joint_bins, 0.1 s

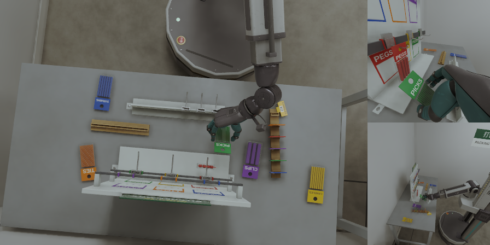R joints -27 69 50 126 58 -40, 641 152 823, 55 14 -82, 26 -97 0, 51, tips 15 13 122, 24 79 123, 7 79 123, -8 28 65, -17 31 57. Torso joints 668. Base. Camera 757 50 2066, -9 -3 -99, -34 94 0

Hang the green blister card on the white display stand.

135 124 124 113 115 145 101 128 128 128 128 128 128 128 128 128 128 128 128 128 128 128 128 128 128 128
